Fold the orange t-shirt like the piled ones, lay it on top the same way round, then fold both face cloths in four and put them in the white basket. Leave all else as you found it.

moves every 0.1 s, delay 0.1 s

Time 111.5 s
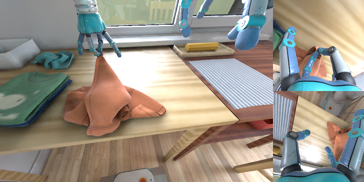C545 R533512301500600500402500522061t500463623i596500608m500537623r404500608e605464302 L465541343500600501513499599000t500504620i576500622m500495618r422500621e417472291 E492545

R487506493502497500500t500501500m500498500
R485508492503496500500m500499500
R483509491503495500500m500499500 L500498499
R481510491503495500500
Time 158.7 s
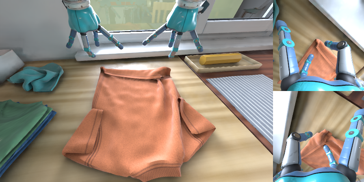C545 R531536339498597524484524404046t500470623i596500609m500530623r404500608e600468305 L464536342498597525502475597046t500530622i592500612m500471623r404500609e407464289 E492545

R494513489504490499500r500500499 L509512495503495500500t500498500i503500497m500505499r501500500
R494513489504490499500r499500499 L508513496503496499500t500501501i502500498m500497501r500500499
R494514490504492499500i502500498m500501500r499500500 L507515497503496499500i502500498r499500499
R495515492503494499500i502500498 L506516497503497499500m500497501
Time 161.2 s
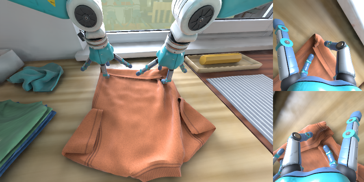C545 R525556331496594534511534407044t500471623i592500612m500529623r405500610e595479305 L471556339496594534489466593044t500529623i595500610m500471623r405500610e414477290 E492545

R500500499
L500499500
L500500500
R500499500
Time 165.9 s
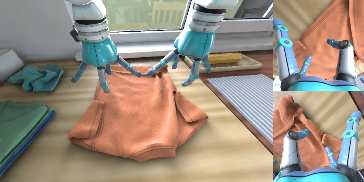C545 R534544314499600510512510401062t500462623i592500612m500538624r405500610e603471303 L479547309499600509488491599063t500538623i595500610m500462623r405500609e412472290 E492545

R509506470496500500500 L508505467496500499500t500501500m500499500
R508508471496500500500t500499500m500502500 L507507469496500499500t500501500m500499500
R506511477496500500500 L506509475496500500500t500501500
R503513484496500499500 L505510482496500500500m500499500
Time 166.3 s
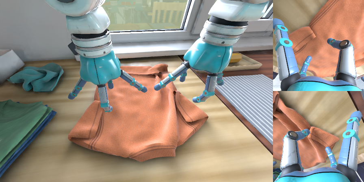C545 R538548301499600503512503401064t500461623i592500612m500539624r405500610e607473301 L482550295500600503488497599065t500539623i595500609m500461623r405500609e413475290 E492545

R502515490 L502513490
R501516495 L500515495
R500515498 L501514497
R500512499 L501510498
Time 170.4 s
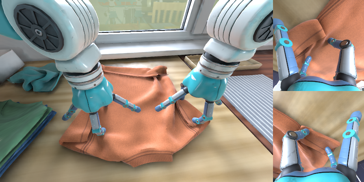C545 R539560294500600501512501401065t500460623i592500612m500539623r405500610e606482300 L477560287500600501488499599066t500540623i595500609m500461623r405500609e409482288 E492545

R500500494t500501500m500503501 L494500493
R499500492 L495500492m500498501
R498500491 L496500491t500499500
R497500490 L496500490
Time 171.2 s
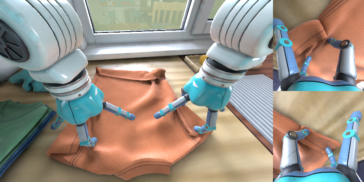C545 R537560288500600501512501401066t500461623i592500612m500540623r405500610e604484300 L473560281501600500488500599066t500540623i595500609m500461623r405500609e405483286 E492545

R498500490 L496500490
R497500490 L496500490
R497500490 L496500490
R497500490 L496500490
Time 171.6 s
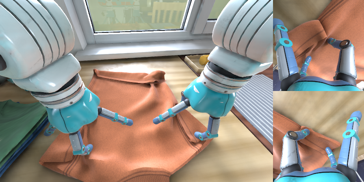C545 R536560285500600501512501401066t500461623i592500612m500540623r405500610e603486300 L472560278501600500488500599066t500540623i595500609m500460623r405500609e404483286 E492545

R497500490 L496500489
R497500490m500502500 L496500489m500498500
R498500493 L497500491
hold
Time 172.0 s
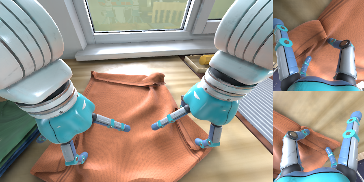C545 R534561281500600501512501401066t500461623i592500612m500540623r405500610e601488301 L471560274501600500488500599066t500540623i595500609m500460623r405500609e403484285 E492545

hold
Rt500500499 Lm500498500
hold
R500497499m500500501 L499497499t500499500m500500499
R500491499m500499500r499500499 L499493499m500501500
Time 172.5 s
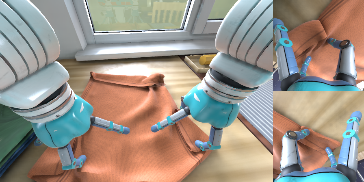C545 R534561280500600501512501401065t500461622i592500612m500540623r405500610e600488301 L470560273500600500488500599067t500540623i595500609m500460623r405500609e402484285 E492545

R500485501t500507499i503500497m500489498r500500499 L500487500t500496499i501500499m500506499r499500499
R500480503t500515497i501500499m500477494r502500502 L500482502t500488497i499500501m500518496r501500501
R500478504t500525492i498500501m500466486r504500503 L499479505501500500500t500480494i496500504m500528491r504500504
R499479506502500501500t500496502i506500495m500506502r497500497 L499479507502500500500t500502501i502500498m500497501r498500498
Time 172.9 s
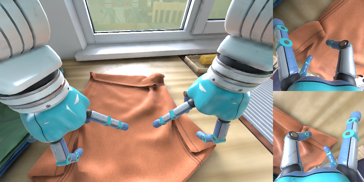C545 R534554281500600501512501401040t500471620i591500613m500525620r407500612e601485302 L470554274500600500488500599047t500531621i595500610m500471621r405500610e402481285 E492545

R499487504 L499487505i502500498m500488504r498500498
L500495501r497500497
Ri503500497 Lt500504501
Rt500501500m500501500 L500499500t500499500m500499500
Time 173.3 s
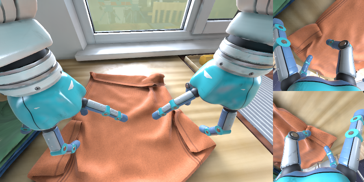C545 R534550282499600502512502401056t500465623i596500608m500534623r404500609e601481302 L470550275500600502488498599057t500536623i596500609m500465623r404500609e401477285 E492545

R499497501 L499497503501500500500t500497500m500506499r500500501
R498495504501500500500 L499495506t500499500m500501500r499500500
R497493508503500500500t500503499i499500501m500495499 L498494510502500500500t500499500
R496491510503500500500t500501500i500500501m500499500 L497492515503500501500m500499500
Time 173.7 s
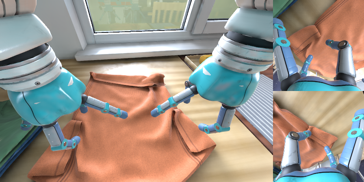C545 R533549284499600504512504401054t500466623i596500608m500534623r404500608e601480303 L469549277500600503488497599054t500534623i596500609m500467623r404500609e400477285 E492545

R494490512504500501500t500503499m500496499 L497491519504500501500t500499500
R493490515505500501500t500501500m500500501 L497491522505500501500t500499500m500501500
R493491517505500500500t500502500m500496500r501500501 L496492523505500501500t500497499m500505499r501500501
R493493517504500500500t500500501i501500499m500501501r499500500 L496493523505500500500t500499500m500501500r501500500
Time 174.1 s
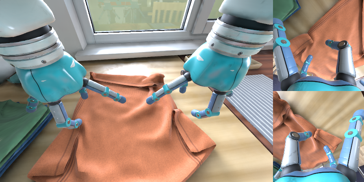C545 R531545290499600510512510401049t500468622i595500610m500531623r404500608e600477304 L468546286499600509488491599053t500533623i596500609m500467623r404500608e399473285 E492545

R492494516505500501500i502500498m500501500 L496494523505500500500t500497499m500504499
R492494516505500501500m500501500 L496495523505500501500t500501501m500500501r499500499
R492496516505500500500 L496496524505500501500t500498500m500503500r499500500e501492501
R492497516505500500500t500501500 L496497523506500501500t500501501m500499501r499500500
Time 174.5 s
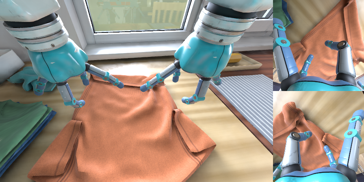C545 R527543298498599516512517402049t500468623i595500610m500531623r404500609e598475305 L466544297498599516488484598049t500532623i596500609m500470623r404500608e398471285 E492545

R493498516505500501500 L497498523505500501500t500499500
R493498516505500501500t500501500m500499500r499500499 L497499523505500500500t500499500m500499500
R492500517504500501500 L497500524505500500500
R491503518504500501500t500501500 L496502525504500501500m500501500
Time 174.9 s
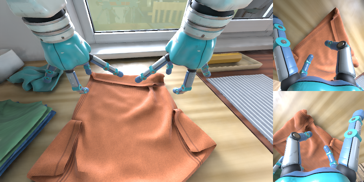C545 R524542305498597523511523403048t500469623i595500610m500531623r405500610e595474306 L465543308498597523488476596048t500531623i596500609m500469623r404500608e398468285 E492545

R490505518504500500500m500499500r498500498 L497505526504500501500t500497499m500505499
R491507518504500500500t500501500m500499500 L497507526504500500500t500499500m500501500
R491508517504499501500 L496508525504500500500
R493510515504500501500t500501500m500499500r499500499 L497509523504500501500t500500501m500499501
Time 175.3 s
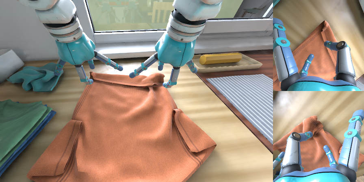C545 R520545314497596529512529405045t500470623i595500610m500530623r405500610e592475307 L463546319497596528488471595044t500529623i596500609m500472623r404500608e399470286 E492545

R494512514504500501500r498500498 L498510519504500501500
R495512511504500501500 L498511515504500500500
R497513508 L498511511503500500500m500501500e504505501
R499515505 L499512507
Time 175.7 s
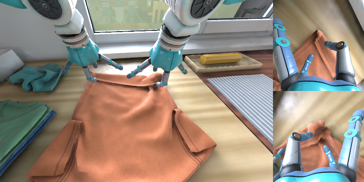C545 R518550320496594534511534407044t500471623i595500610m500529623r405500610e589479307 L462551328496594533488466593045t500529623i596500609m500471624r404500608e401474286 E492545

R500514503 L500511505
R500511501 L500509502
R500506500 L500505500
hold
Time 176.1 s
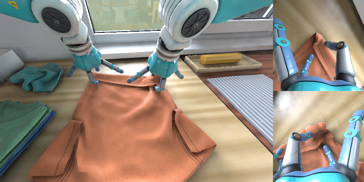C545 R518557321496594534511534407044t500471623i595500610m500529623r405500610e588483307 L462556330496594534489466593044t500529623i596500609m500471624r404500608e403476286 E492545

R500499499
hold
Rt500501500m500499500r498500498 Lt500499500m500501500
R500499500t500503499i501500499m500496499r499500499 L500499501
R500499501t500501500m500499500r498500498 L500499502t500498500m500503500
R500499501t500504499m500494499r498500498 L500499502t500496499m500505498
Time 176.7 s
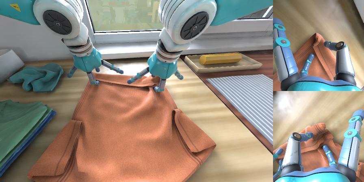C545 R518557322496594534511534407040t500473623i595500610m500527623r406500610e588483306 L462557330496594534489466593043t500528623i596500609m500472624r404500608e403477286 E492545

R499499501t500512496i499500500m500484494r501500500 L500499502t500498500m500502500
R499499502t500521490i497500502m500471485r502500502 L500499502t500496499m500505499
R500499502t500522488i496500504m500470481r504500503 L499499503t500499500m500500501
R500499502t500514493i496500503m500482489r504500503 L499499503t500496499m500505498
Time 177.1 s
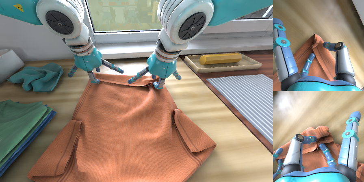C545 R517557323496594534511534407004t500489616i590500614m500507614r409500613e588483307 L462557331496594534488466593035t500524623i596500609m500476623r404500608e404477287 E492545

R500500502t500504500i497500502m500495500r505500503 L500499502t500500501m500500501
Rt500502502i499500500m500498502r502500501 L500499502t500497499m500506498
R500500501t500496503i504500497m500506505r496500497 L500499502t500500501m500499501
Rt500492504i509500493m500514508r491500493 L500499502t500497499m500504499
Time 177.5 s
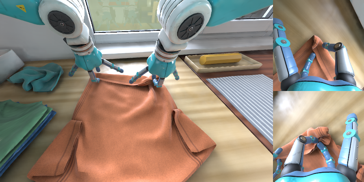C545 R517558323496594534511534407000t500490619i587500616m500504615r413500616e588483307 L462557333496594534489466593029t500522623i596500609m500479622r404500608e404478287 E492545

R500499502t500493504i509500493m500512508r491500493 L500499502t500490496i497500503m500514494r502500502
R500499502t500494503m500510505 L500499503t500497500i501500500m500502500r500500499
R500499502t500499501m500502502 L500499503t500494498i498500501m500509497r501500501
R500500501t500501500 L500499502t500504502i500500499m500494503
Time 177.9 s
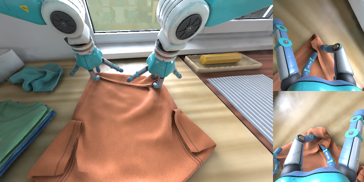C545 R517558325496594534511534407021t500483623i596500609m500517623r404500608e588483307 L462557334496594534488466593017t500516621i595500609m500486620r405500610e404478287 E492545

Rt500503500 Lt500499500m500501500r498500498
Rt500505500m500495500 L500499499t500491496i501500499m500512494r501500500
R500499498m500495500 L500500497t500498501i504500496m500501502r498500498
R500499496t500504500m500495500 L501500496t500500502m500499503
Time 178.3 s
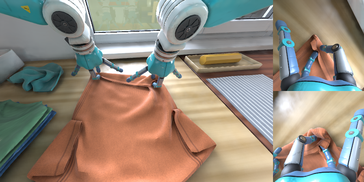C545 R517558325496594534511534407015t500486623i596500609m500515623r403500608e587484307 L462558335496594534488466593007t500511620i592500612m500491619r407500612e405478287 E492545

R500499496t500504500m500494499 L501499496t500501503m500497504
Rt500504500m500494499 L500499497t500498501m500502501
Rt500504500m500495500 Lt500496501m500504501
Rt500504500m500495500 L500499499t500495500m500504500
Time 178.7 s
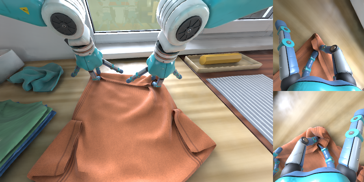C545 R517558324496594534511534407004t500491623i596500609m500508623r403500608e587484306 L462558333496594534489466593010t500512623i592500612m500489623r406500610e404478287 E492545

Rt500504500m500495500 Lt500495500m500505500
Rt500505500m500493502 Lt500495500m500506500
Rt500506500m500492501 Lt500495500m500505500
Rt500507499m500491499 Lt500494500m500507502
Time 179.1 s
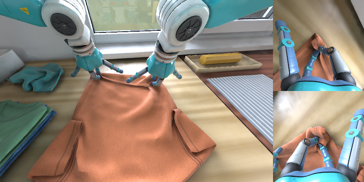C545 R517558324496594534511534407000t500493625i596500609m500506627r403500608e587484306 L462558333496594534489466593001t500507624i592500612m500493624r406500610e404478287 E492545

R501499499t500508496m500488495 Lt500493499m500509500
Rt500522485i498500502m500467479r502500502 Lt500491496m500514495
Rt500532474i495500504m500453458r505500504 Lt500478485i502500498m500533479r501500500
Rt500536467i493500505m500450447r507500505 Lt500468474i499500500m500547459r503500502
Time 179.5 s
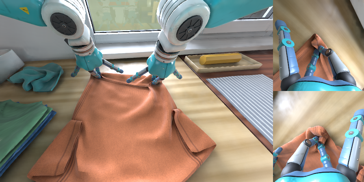C545 R517558324496594534511534407000t500492626i595500609m500503627r404500609e588484307 L462558333496594534489466593000t500507626i592500612m500495627r405500610e404478287 E492545

Rt500537468i495500504m500452449r505500504 Lt500464468i497500502m500551448r505500504
Ri495500504r505500504 Li496500503m500551447r504500503
Rt500535469i494500504r506500504 Lt500469472i498500502m500549449r503500502
Lt500468471i499500501r502500501
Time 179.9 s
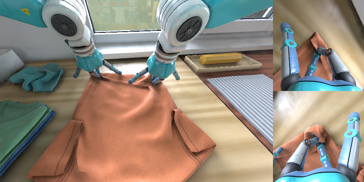C545 R517559324496594534511534407000t500493625i589500615m500502626r411500614e588484306 L462558333496594534489466593000t500503624i586500617m500497627r413500616e405478287 E492545

Ri494500504r506500504
Ri494500503r506500503 Lr499500499
Ri494500503r506500503 Li499500501
Ri496500502 Lr497500498
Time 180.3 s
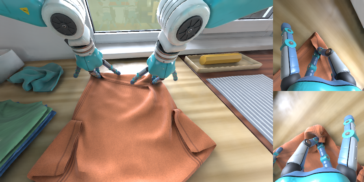C545 R517558324496594534511534407000t500493625i581500620m500502626r419500619e588484306 L462558333496594534489466593000t500503624i586500617m500497627r419500620e404478287 E492545

Ri496500502r505500502
hold
hold
hold
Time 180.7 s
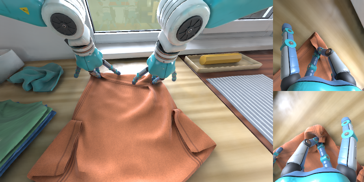C545 R517558324496594534511534407000t500493625i577500622m500502626r424500621e588484306 L462558333496594534489466593000t500503624i585500618m500497627r418500620e404478287 E492545

hold
Ri499500500 Lm500549448
hold
hold
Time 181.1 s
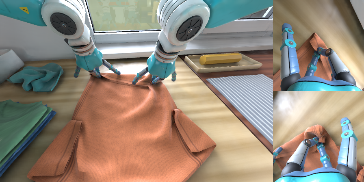C545 R517558324496594534511534407000t500493625i575500622m500502626r425500621e588484306 L462558334496594534488466593000t500503623i585500618m500497627r418500619e404478287 E492545

hold
hold
hold
hold
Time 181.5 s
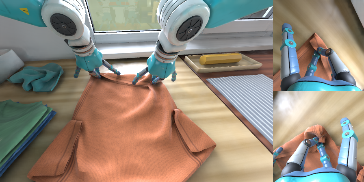C545 R517558324496594534511534407000t500493625i575500622m500502626r425500621e588484306 L462558333496594534489466593000t500503623i585500618m500497627r418500619e404478287 E492545

hold
hold
hold
hold
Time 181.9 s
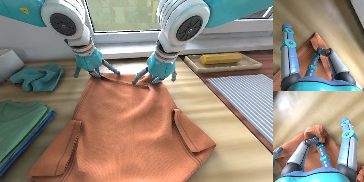C545 R517558324496594534511534407000t500493625i575500622m500502626r425500621e588484306 L462558333496594534488466593000t500503623i585500618m500497627r418500619e404478287 E492545

R500496501 L501496499
R500493503 L500494500
R500490505 L500492502
R500488506 L500491502
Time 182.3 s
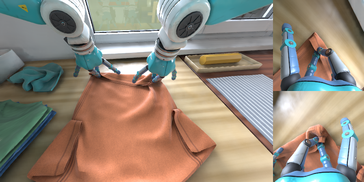C545 R517557325496594534511534407000t500493625i575500622m500502626r425500621e588483307 L462557334496594534488466593000t500503623i585500618m500497627r418500619e404478287 E492545

R500487508 L500489503
R501486510 L499489504t500469472
R501486511 L499489504
R500488511 L500490504
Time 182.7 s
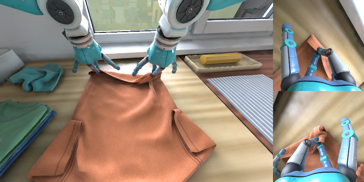C545 R517552329496594534511534407000t500493625i575500622m500502626r425500621e588480307 L462553335496594534489466593000t500503623i585500618m500497627r417500619e404476287 E492545

R500489511 L500491505
R500490512 L500493505
R500493512 L500495505
R500496512 L499496506
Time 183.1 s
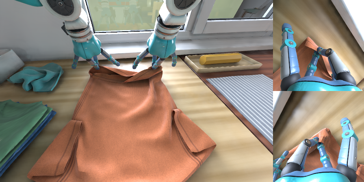C545 R517548334496594534511534407000t500493625i575500622m500502626r425500621e589476308 L461550338496594534488466593000t500503623i585500618m500497627r417500619e404474287 E492545

R501497512 L499497506
R501498512 L500498506
R500499512 L500499506
R500500512 L499500507
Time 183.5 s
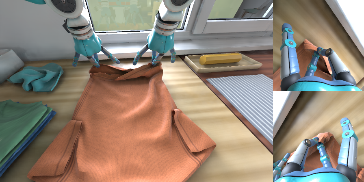C545 R518547340496594534511534407000t500493625i575500622m500502626r425500621e588476308 L461549341496594534489466593000t500503623i585500618m500497627r417500619e405474288 E492545

R500501513 L499500507
R500501513 L500500508
R501502513 L500501508
R501503514 L500502508
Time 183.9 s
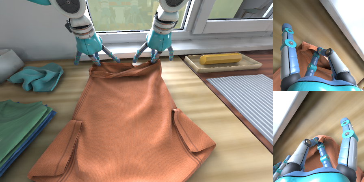C545 R518548346496594534511534407000t500493625i575500622m500502626r425500621e587476308 L461550344496594534489466593000t500503623i585500618m500497627r417500619e407475288 E492545

R501505514 L499503509
R500506514 L499504509
R500506513 L500504509
R501506511501500500500 L500503507
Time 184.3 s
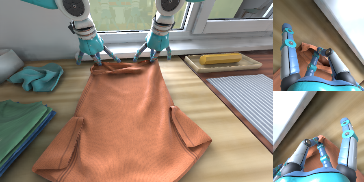C545 R518551352496594534511534407000t500493625i575500622m500502626r425500621e585478308 L461552348496594534488466593000t500503623i585500618m500497627r417500619e409476289 E492545

R501505508 L500503505
R500503505 L500502504
R500500503
hold
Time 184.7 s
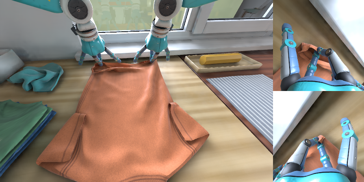C545 R518553356496594534511534407000t500493625i575500622m500502626r425500621e583480308 L461554351496594534489466593000t500503623i585500618m500497627r417500619e411478289 E492545

hold
hold
R500499499
hold
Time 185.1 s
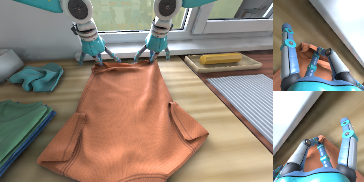C545 R518553356496594534511535407000t500493625i575500622m500502626r425500621e583480308 L461554351496594534488466593000t500503623i585500618m500497627r417500619e411478289 E492545

hold
hold
hold
hold
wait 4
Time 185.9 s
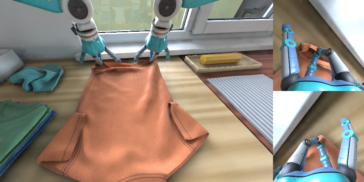C545 R518553356496594534511535407000t500493625i575500622m500502626r425500621e583480308 L461554351496594534489466593000t500503623i585500618m500497627r417500619e411478289 E492545

hold
hold
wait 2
R501499500 L500500499
R502500501 L499500500
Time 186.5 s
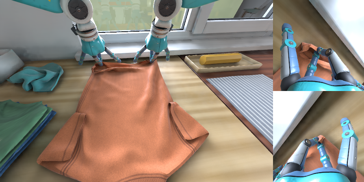C545 R518553356496594534511535407000t500493625i575500622m500502626r425500621e583480308 L460554351496594534488466593000t500503623i585500618m500497627r417500619e411478289 E492545

R503501501 L500501501
R503501502 L498501502
R503502503 L499502501
R504502503 L499502501
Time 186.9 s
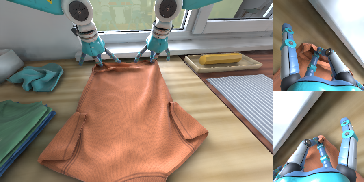C545 R520554357496594534511535407000t500493625i575500622m500502626r425500621e583480308 L460555352496594534488466593000t500503623i585500618m500496627r417500619e411479289 E492545

R504503503 L500503501
R504503503 L499502501
R504502502 L498502501
R503501502 L498502501
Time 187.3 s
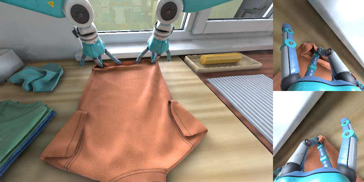C545 R521556358496594534511534407000t500493625i575500622m500502626r425500621e583481308 L460557352496594534489466593000t500503623i585500618m500496627r417500619e412480289 E492545

R502501502 L499500501
R502501501 L499500500
hold
hold
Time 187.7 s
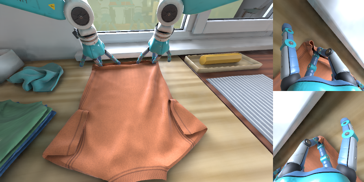C545 R522557359496594534511534407000t500493625i575500622m500502626r425500621e584482308 L459558353496594534489466593000t500503623i585500618m500496627r417500619e412481289 E492545

hold
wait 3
L499498500t500472476i501500499m500546455r497500498
L499497501t500483487i505500496m500532475r496500497
L500497503t500504498i509500493m500508491r491500494
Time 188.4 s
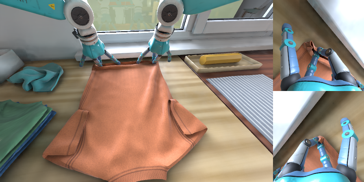C545 R522557359496594534511535407000t500493625i575500622m500502626r425500621e584482308 L459558353496594534488466593000t500503623i585500618m500496627r416500618e412481289 E492545

L500497503t500517501i511500491m500484497
L500497501t500519500m500480495
Lt500517500m500479495
Lt500505500m500490499r497500497
